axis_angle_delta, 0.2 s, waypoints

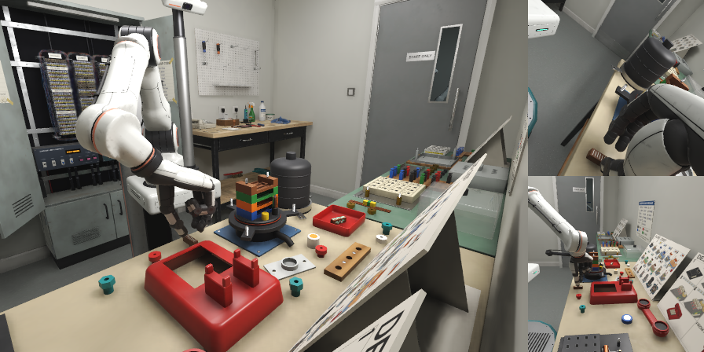R 536 -113 49, 1 7 -100, -11 99 7, 19, tips 21 46 176, 34 87 178, 9 87 178, -14 57 94, -30 56 84. Base. Camera 1123 -361 361, -74 61 -29, 63 77 1

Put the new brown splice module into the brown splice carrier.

position: -0.2 -0.1 -0.4; rotation: -0.33 0.89 0.32 1.1; gripper: 2.0; thumb: 0.0 -0.1 0.0; index: 0.0 0.0 0.0; middle: 0.1 0.0 0.0; ring: 0.0 0.0 -0.1; little: 0.0 0.0 -0.1
base: 0.0 0.0 0.0
